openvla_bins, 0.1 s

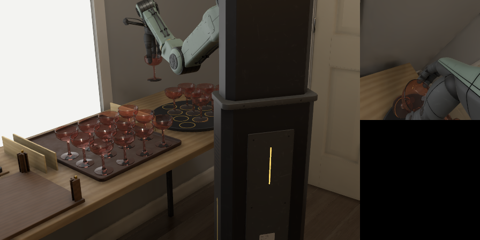R -120 -282 2074, 2 94 35, 25 -34 90, 75, tips 19 8 149, 31 102 150, 8 102 150, -13 51 67. Camera 1509, -3 -94 -35

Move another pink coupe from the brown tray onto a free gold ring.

140 131 137 128 133 130 133 128 128 128 128 128 128 128 128 128 128 128 128
